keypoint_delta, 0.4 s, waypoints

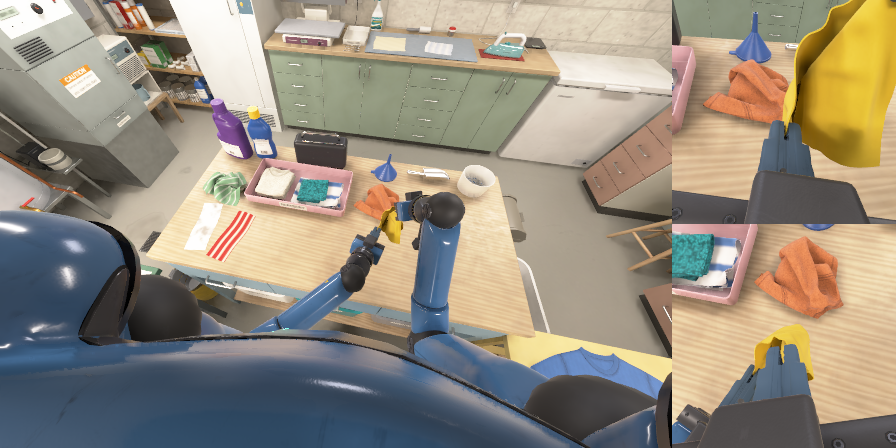R 196 551 397, -10 80 59, 99 0 17, 3. L 139 671 385, 43 33 84, 89 1 -46, 2. Base. Camera 850, 0 85 53, 100 0 0

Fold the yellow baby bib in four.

R503500499473501496527501505 L474471522509519482519519481 B500500500
